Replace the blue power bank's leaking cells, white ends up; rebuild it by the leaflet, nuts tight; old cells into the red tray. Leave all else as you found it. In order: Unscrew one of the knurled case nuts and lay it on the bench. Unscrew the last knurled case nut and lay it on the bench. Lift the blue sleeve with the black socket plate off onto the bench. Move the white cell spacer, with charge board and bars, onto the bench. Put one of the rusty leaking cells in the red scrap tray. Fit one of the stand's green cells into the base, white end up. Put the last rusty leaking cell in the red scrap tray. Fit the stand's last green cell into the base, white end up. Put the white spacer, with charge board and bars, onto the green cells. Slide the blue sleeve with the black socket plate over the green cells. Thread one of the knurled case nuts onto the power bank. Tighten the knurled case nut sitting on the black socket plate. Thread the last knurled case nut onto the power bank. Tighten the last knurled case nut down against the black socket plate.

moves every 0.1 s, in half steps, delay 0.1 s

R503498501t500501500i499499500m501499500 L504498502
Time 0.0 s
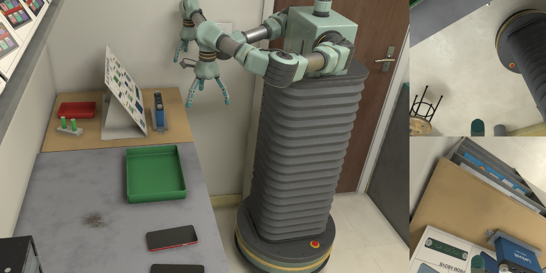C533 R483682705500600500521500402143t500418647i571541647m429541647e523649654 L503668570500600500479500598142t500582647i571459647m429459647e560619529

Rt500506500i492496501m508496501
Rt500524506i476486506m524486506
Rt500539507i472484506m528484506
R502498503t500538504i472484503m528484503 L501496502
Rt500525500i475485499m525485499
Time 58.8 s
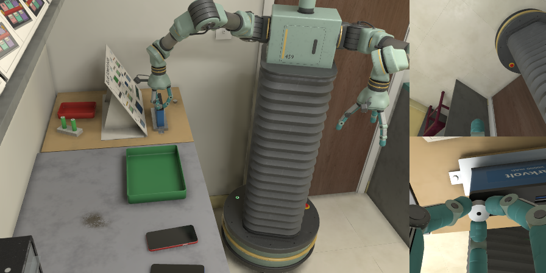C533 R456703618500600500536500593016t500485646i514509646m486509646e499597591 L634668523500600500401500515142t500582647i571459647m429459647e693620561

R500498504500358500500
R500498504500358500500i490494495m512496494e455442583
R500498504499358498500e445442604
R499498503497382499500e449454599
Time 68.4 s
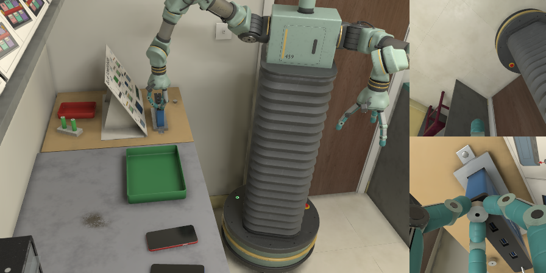C533 R456704618501600500429500571016t500484647i514507646m485508646e486581615 L634668523500600500401500515142t500582647i571459647m429459647e693619561

hold
Ri490495495m511495495
hold
hold
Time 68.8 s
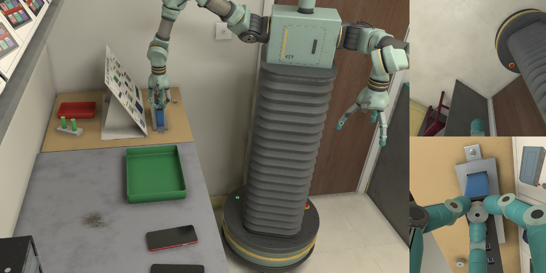C533 R455704618500600500414500551016t500484647i514507646m486508646e483580622 L634668523500600500401500515142t500582647i571459647m429459647e693620561

R502498503500514500500t500507497i492496496m508496496e500502493
R502498503500532500500t500502499i497499499m503499499
R502498503500568500500t500499500i501500500m499500500
R502498503500604500500t500498500i501501500m498501500
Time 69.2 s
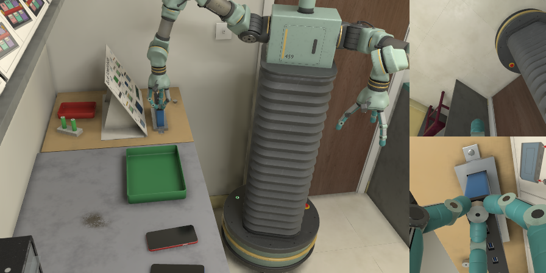C533 R455704618500600500420500560017t500484647i515507647m486509646e483580622 L634668523500600500401500515142t500582647i571459647m429459647e693619561

R502498503500630500500t500497500i502502500m496501500
R502496503500642500500t500496500i503503500m496502500
R503496501500646500500t500495500i504504500e537526424
R501496502500646500500t500497500i503503500
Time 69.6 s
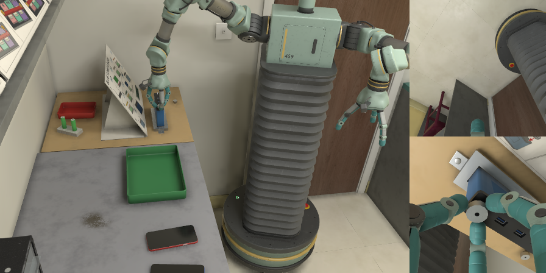C533 R455704619500600500478500598025t500480647i517509647m482510646e486581616 L634668523500600500401500515142t500582647i571459647m429459647e693619561

R503496501500646500500
R501496502501646502500
R503496501501646502500
R503498501500646500500
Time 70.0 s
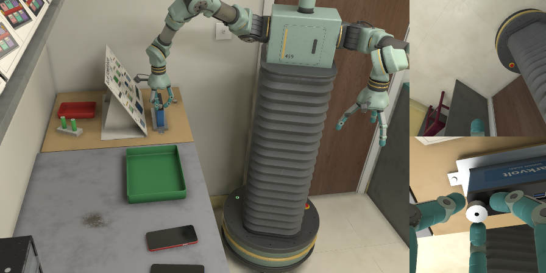C533 R455703619500600500558500581029t500477647i520511647m481511646e492586604 L634668523500600500401500515142t500582647i571459647m429459647e693619561

R503498501498646501500
R501498502498646501500
R501498502500646500500e532556449
R501498502500646500500
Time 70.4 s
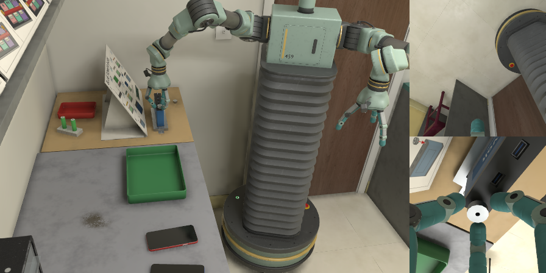C533 R455704618500600500599500512029t500477647i520511647m481511646e498595593 L634668523500600500401500515142t500582647i571459647m429459647e693619561

R501496502500646500500
R502496503500646500500
R502496503500646500500e527558464
R502498503500646500500
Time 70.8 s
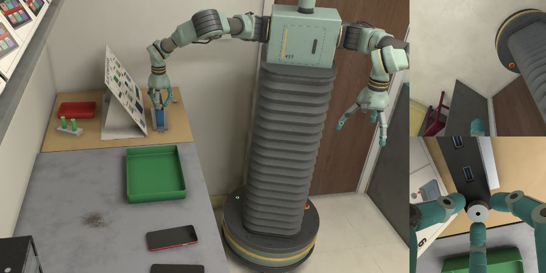C533 R455703618500600500576500435029t500477647i520511647m481511646e502604586 L634668523500600500401500515142t500582647i571459647m429459647e693619561

R501498502500646500500e520552475
R501498502500646500500
R501498502500646500500
R501498502500646500500
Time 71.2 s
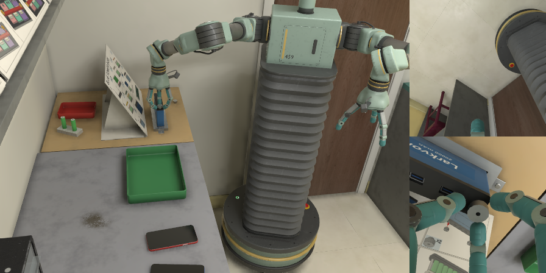C533 R455704618500600500503500400029t500477647i520511647m481511646e505613582 L634668523500600500401500515142t500582647i571459647m429459647e693620561

R502498503500646500500e517558482
R502498503500646500500
R503496501500648500500e518552487
R501498502500648500500
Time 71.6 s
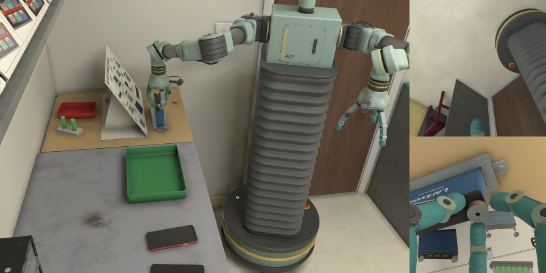C533 R455703619500600500429500430029t500477647i520511647m481511646e508622579 L634668523500600500401500515142t500582647i571459647m429459647e693619561

R501498502500648500500e514552491
R502498503498646501500
R501496502499646503500
R501496502500638500500
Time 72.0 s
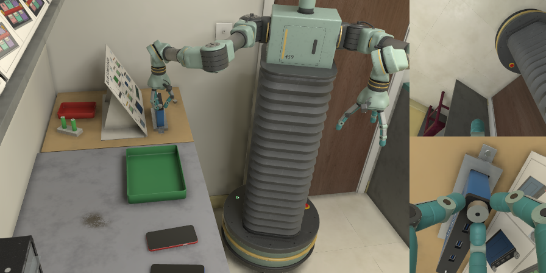C533 R456704618500600500400500506029t500477647i520511647m481511646e510631578 L634668523500600500401500515142t500582647i571459647m429459647e693620561

R501496502500600500500e511540498
R502498503500556500500
hold
hold
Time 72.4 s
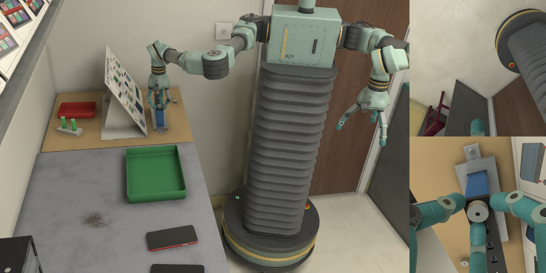C533 R455703618500600500417500556029t500477647i520511647m481511646e511638577 L634668523500600500401500515142t500582647i571459647m429459647e693619561

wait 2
Rt500506500i495498500m503498501
R501496502
Rt500506500i495497500m504498500
Rt500506500i495497500m505497500
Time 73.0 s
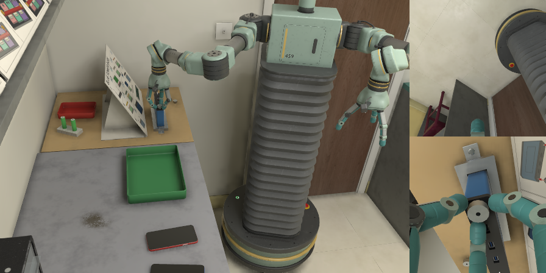C533 R456704618500600500418500557023t500481647i517510647m483510647e511638577 L634668523500600500401500515142t500582647i571459647m429459647e693619561

R501496502t500501500i495497500m505497500
Rt500500499i500500499m505497500
Rt500505497i495497497m504497497
Rt500509496i491494495m508496495
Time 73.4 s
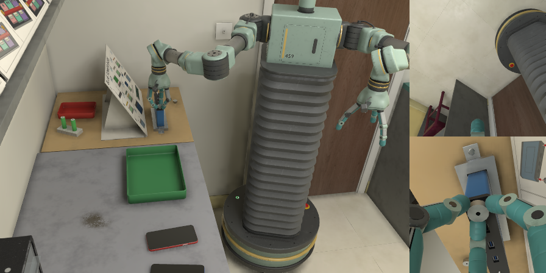C533 R456703618500600500418500557019t500482647i515509648m486508648e511638577 L634668523500600500401500515142t500582647i571459647m429459647e693619561

Rm507496495
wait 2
Ri492495496m508495496
R499496503500476500500
R499496503500434500500e501476497
R501496502500396500500
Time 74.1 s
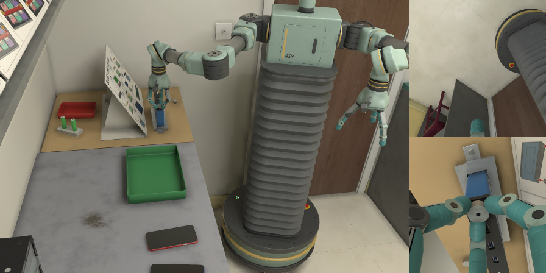C533 R456703618500600500417500555017t500484647i514508647m486508647e511638577 L634668523500600500401500515142t500582647i571459647m429459647e693619561

R502496503500372500500
R502496503500364500500e496450500
R501496502500360500500t500509497i491493495m510496495
R501496502500360500500t500510496i490492494m512495494
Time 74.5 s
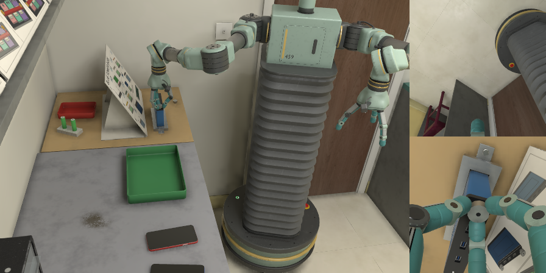C533 R456703618500600500400500495017t500484647i514509647m485508647e510631578 L634668523500600500401500515142t500582647i571459647m429459647e693619561

R501498502500360500500e493448507
R501496502500360500500i489491494
R501496502500360500500
R501496502500360500500
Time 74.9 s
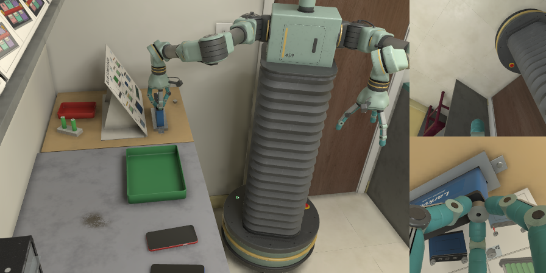C533 R455704619500600500434500425016t500485647i514509647m486508646e508622579 L634668523500600500401500515142t500582647i571459647m429459647e693619561

R501496502500360500500e490452514
R501496502500360500500
R503496501500358500500
R503496501500358500500e487450520
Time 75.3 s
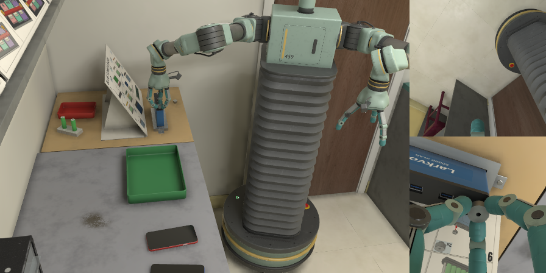C533 R455703619500600500507500400016t500485647i514508647m486508646e506614581 L634668523500600500401500515142t500582647i571459647m429459647e693619561

R503496501500360500500
R503496501500360500500e482446528
R501496502500360500500
R503496501500360500500
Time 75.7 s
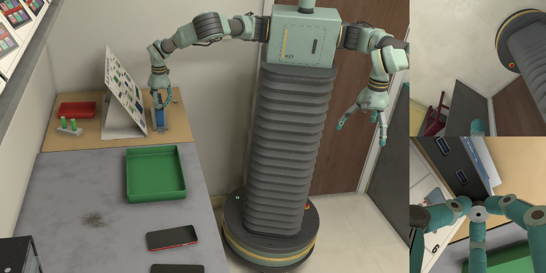C533 R455703618500600500576500435016t500485647i514508647m486508646e503605585 L634668523500600500401500515142t500582647i571459647m429459647e693619561

R501498502500360500500
R502496503500360500500e476450541
R502496503500360500500
R502496503500360500500
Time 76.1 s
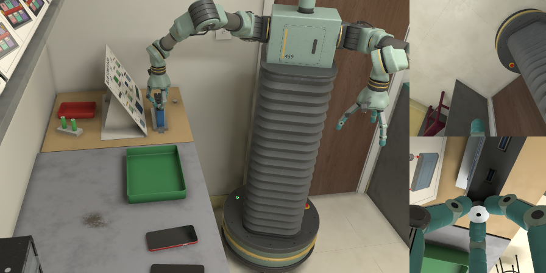C533 R455703618500600500600500509016t500485647i514508647m486508646e499597591 L634668523500600500401500515142t500582647i571459647m429459647e693619561

R502498503500360500500
R502498503500360500500
R502498503500360500500
R502496503500360500500
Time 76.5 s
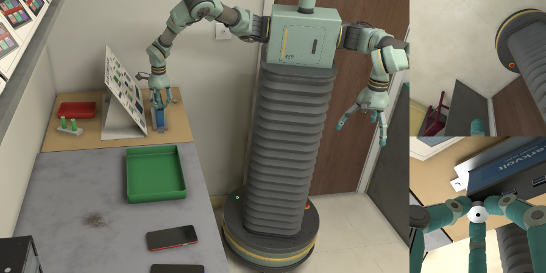C533 R455703618500600500563500577016t500485647i513508647m486508646e494588601 L634668523500600500401500515142t500582647i571459647m429459647e693619561

R502496503500360500500
R502498503500360500500
R502498503500360500500
R502498503500360500500
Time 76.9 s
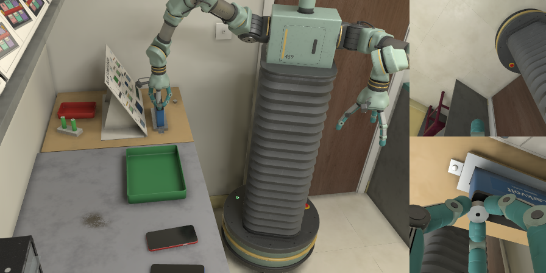C533 R455703618500600500489500599016t500484647i514508647m486508646e488582612 L634668523500600500401500515142t500582647i571459647m429459647e693619561

R502498503500360500500
R502498503499360498500e472492553
R502498503499362498500e469496560
R499498503500386500500e473498555
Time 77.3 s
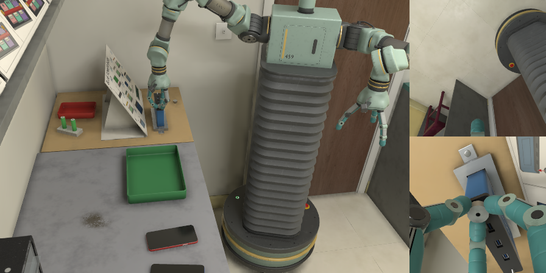C533 R456703618500600500421500561016t500484647i514508647m486508646e483580622 L634668523500600500401500515142t500582647i571459647m429459647e693619561

R499498503500428500500
R499496503501466502500
hold
hold
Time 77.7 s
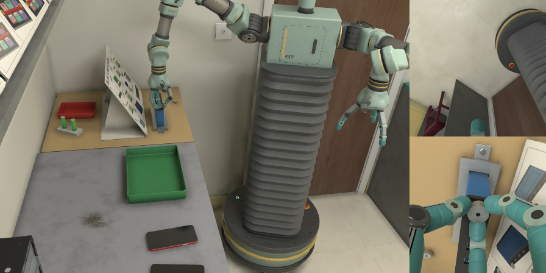C533 R456703618500600500401500515016t500484647i514508647m486508646e480579630 L634668523500600500401500515142t500582647i571459647m429459647e693619561

R501498502500500500500t500508496i491494495m510496495
R501498502500502500500t500505498i494496497m506498497
R502498503500512500500t500502499i498499499m502499499
R502498503500530500500t500499500i501500500m499500500
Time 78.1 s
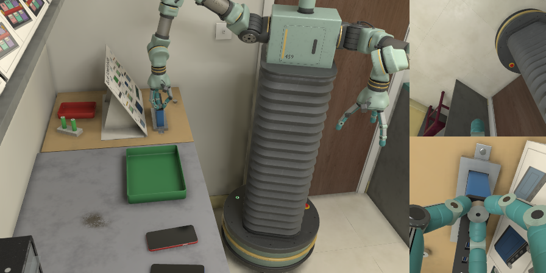C533 R455703618500600500401500514017t500484647i514508647m486508646e480579630 L634668523500600500401500515142t500582647i571459647m429459647e693619561

R502498503500564500500t500498500i502501500m498501500
R501498502500598500500t500497500i502502500m497501500
R501498502500622500500t500496500i503503500m496502500
R501496502500634500500t500495499i504503499
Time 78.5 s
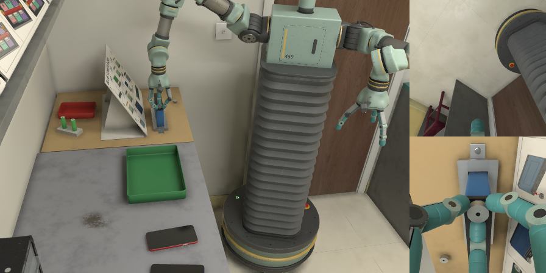C533 R455703618500600500409500542021t500482647i517509647m484509646e481579628 L634668523500600500401500515142t500582647i571459647m429459647e693619561

R504496502500636500500i503502499e523506450
R504496502499638503500
R504496502501636502500
R503496501501636502500
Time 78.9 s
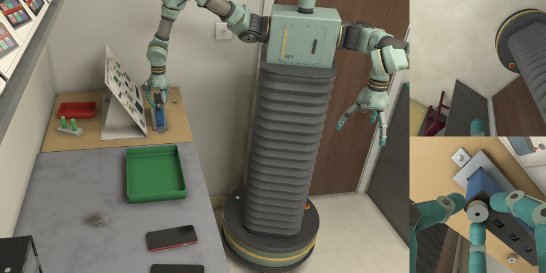C533 R455703619501600500464500593030t500477646i520511646m481511647e484580621 L634668523500600500401500515142t500582647i571459647m429459647e693619561

R503496501500636500500t500501500
R501498502498636501500
R501498502498636501500
R501498502500636500500i499500500
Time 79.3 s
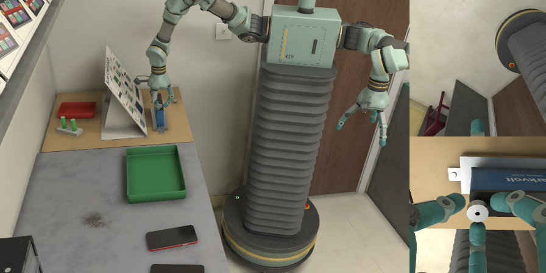C533 R455703618500600500540500592030t500478646i520512646m481511647e488582613 L634668523500600500401500515142t500582647i571459647m429459647e693619561

R501496502500636500500
R503496501501636502500
R503496501501636502500
R503498501500636500500
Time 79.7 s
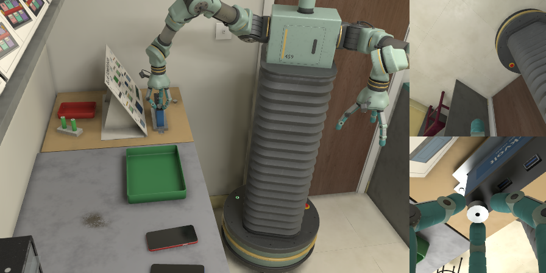C533 R455703618500600500593500537029t500478646i519512646m481511647e493588602 L634668523500600500401500515142t500582647i571459647m429459647e693619561

R502498503500636500500
R502498503498638501500
R501496502500638500500e531556452
R501496502500638500500
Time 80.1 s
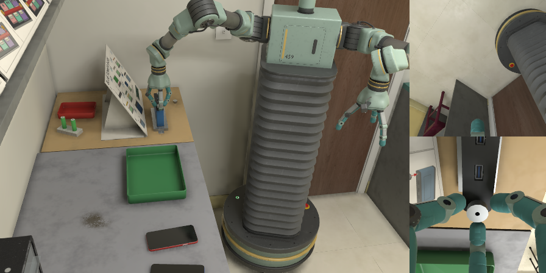C533 R455703618500600500592500461029t500478646i519512646m481511647e499597592 L634668523500600500401500515142t500582647i571459647m429459647e693619561

R501496502500636500500
R502498503500636500500e524554466
R502498503500636500500
R502498503500638500500e521550473
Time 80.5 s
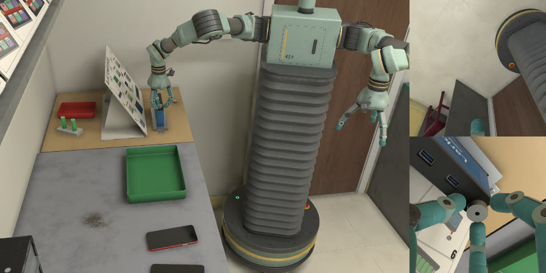C533 R455703618500600500538500408029t500478646i519512646m481511647e503606585 L634668523500600500401500515142t500582647i571459647m429459647e693619561

R501498502500638500500
R501498502500638500500
R501498502500636500500e521554477
R501498502500636500500
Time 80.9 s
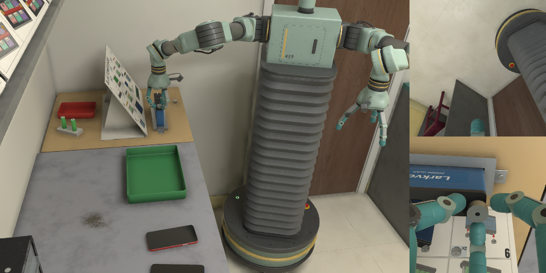C533 R455703618500600500462500407029t500478646i519512646m481511647e506614581 L634668523500600500401500515142t500582647i571459647m429459647e693619561

R502498503500638500500e516548485
R502498503500630500500
R502498503500594500500
R501496502500552500500
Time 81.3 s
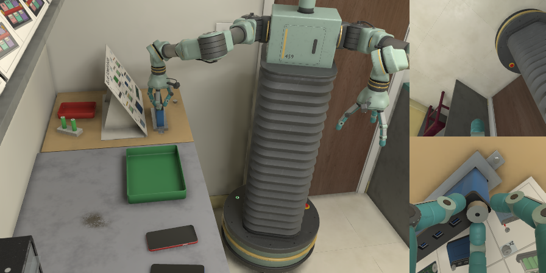C533 R455703618500600500408501460029t500478646i519512646m481511647e508622579 L634668523500600500401500515142t500582647i571459647m429459647e693619561

hold
hold
hold
hold
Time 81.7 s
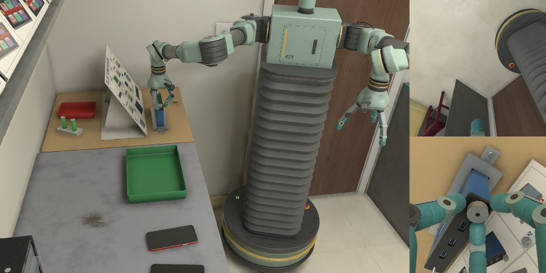C533 R455703618501600500402501482029t500478646i519512646m481511647e508624579 L634668523500600500401500515142t500582647i571459647m429459647e693619561

Rt500504500i497498500m504498500
R502498503
Rt500504500i497498500m504498500
Rt500504500i497498500m505497500
Rt500504501i497498501m501500500
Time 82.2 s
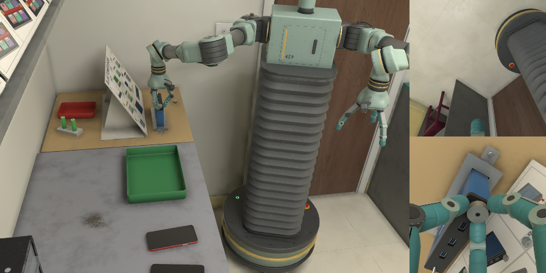C533 R455703618501600500402501482021t500482646i516510646m484509647e508624579 L634668523500600500401500515142t500582647i571459647m429459647e693619561

Rt500504500i497498500
Rt500501500i499499500m502498499
Rt500503498i495497497m507495497
Rt500506497i492495496m511493495
hold
Rt500506497i493496496m509495496
hold
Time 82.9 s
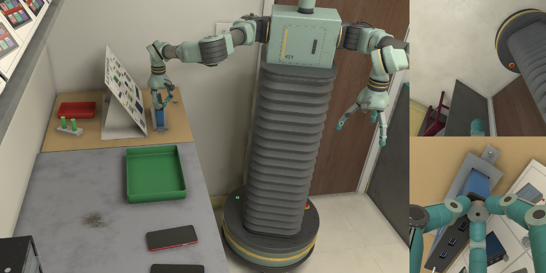C533 R455703619501600500402501481017t500484647i514508646m486508647e508624579 L634668523500600500401500515142t500582647i571459647m429459647e693619561

R503496501498478501500m509495496
R501496502498436501500e498474504
R501496502498396501500
R501496502500372500500
R504496502500364500500t500507497i493495496m510495495e494456509
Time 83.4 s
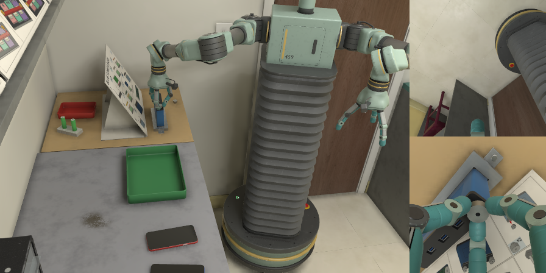C533 R455703618500600500410500456017t500484646i514509646m486508647e508621579 L634668523500600500401500515142t500582647i571459647m429459647e693620561

R503496501500364500500i492494495m511494494e491452513
R501496502500362500500t500508496i491493495m512494494
R501498502500362500500
R502496503500362500500e487452520
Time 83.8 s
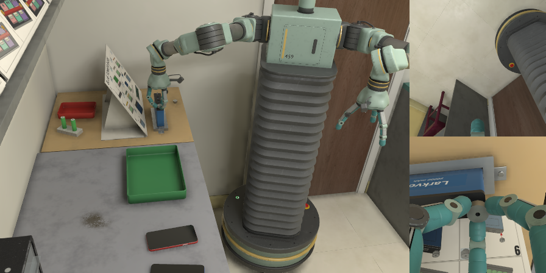C533 R455703618500600500466500406017t500484646i514509646m486508647e505613582 L634668523500600500401500515142t500582647i571459647m429459647e693619561

R502496503500362500500
R502496503500362500500
R502496503500362500500e482448531
R502496503500362500500
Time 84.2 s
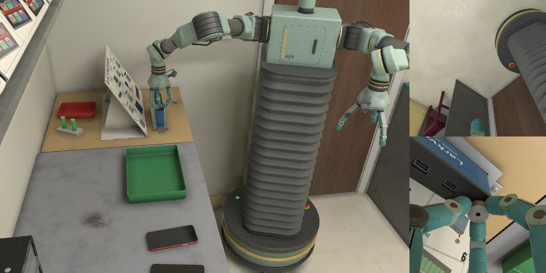C533 R455703618500600500543500410017t500484646i514509646m486508647e503605586 L634668523500600500401500515142t500582647i571459647m429459647e693619561

R502496503498362501500
R502496503498362501500
R501496502500362500500
R501496502500362500500e474458545
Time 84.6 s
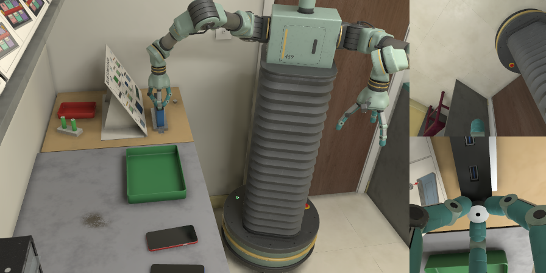C533 R455703618500600500594500466017t500484646i514509646m486508647e498596592 L634668523500600500401500515142t500582647i571459647m429459647e693619561

R501496502500362500500
R502496503500364500500
R502496503500364500500
R502496503500362500500
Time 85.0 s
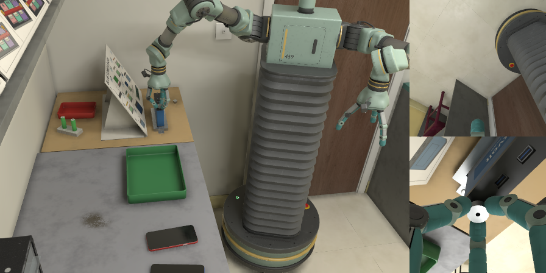C533 R455703618500600500591500542017t500484646i514509646m486508647e494588601 L634668523500600500401500515142t500582647i571459647m429459647e693619561

R501498502498362501500
R501496502498362501500
R501496502498364501500
R501496502500364500500
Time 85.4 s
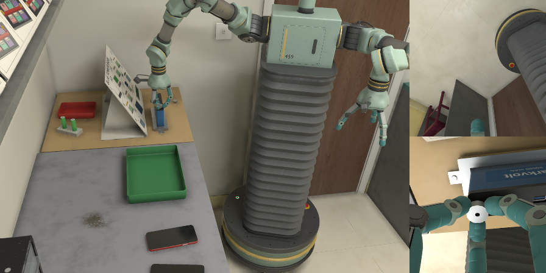C533 R455703618500600500535500594017t500484646i514508646m486508647e488582612 L634668523500600500401500515142t500582647i571459647m429459647e693619561

R501498502500362500500
R501498502500362500500
R501496502500362500500t500509496i492493495
R501496502500364500500
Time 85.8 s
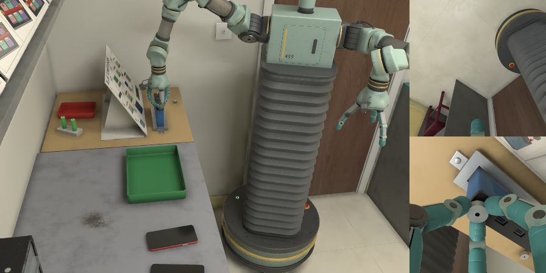C533 R455703618500600500459500591016t500484646i514508646m486508647e484580621 L634668523500600500401500515142t500582647i571459647m429459647e693619561

R501496502500364500500
R503498501500388500500
R503498501500428500500
hold
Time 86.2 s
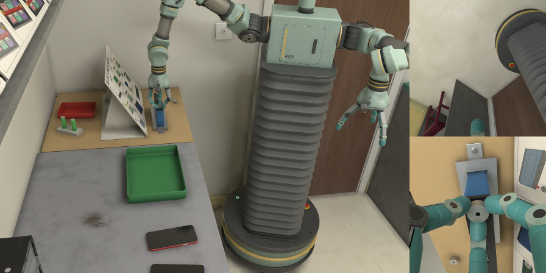C533 R455703619500600500407500538017t500484646i515508646m487508647e481579628 L634668523500600500401500515142t500582647i571459647m429459647e693619561

Rt500508497i492495496m508494496
Rt500506498i494496497m506495497
Rt500506497
Rt500507497i493496497m508495496
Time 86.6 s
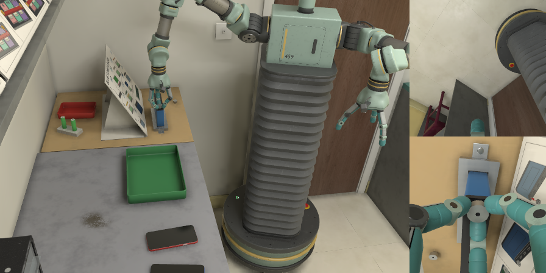C533 R455703618500600501403500524017t500484646i515508646m486508647e480579629 L634668523500600500401500515142t500582647i571459647m429459647e693619561

R501494502t500508496i492495496m509494495
R501492502t500506497i494496497m507495496
R501488502
R502488503
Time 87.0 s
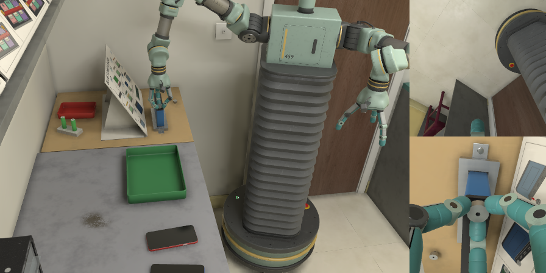C533 R455703618500600501403500524017t500484646i515508646m486508647e480579629 L634668523500600500401500515142t500582647i571459647m429459647e693619561

R504490502
hold
hold
hold
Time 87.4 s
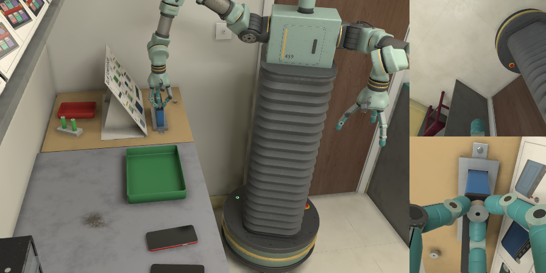C533 R455702618500600501403500524017t500484646i515508646m486508647e481578629 L634668523500600500401500515142t500582647i571459647m429459647e693619561

R501490502498506501500
R501484502498514501500
R502478503500526500500
R504478502500536500500
R505480504500542500500
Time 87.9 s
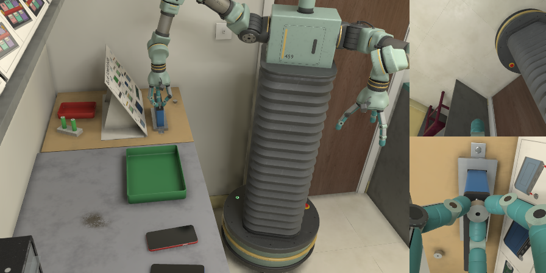C533 R455701618500600500405500530017t500484646i515508646m486508647e482577629 L634668523500600500401500515142t500582647i571459647m429459647e693619561

R505482504500546500500e517492478
R503482505500548500500e518492477
R503482505500548500500
R506484506500548500500
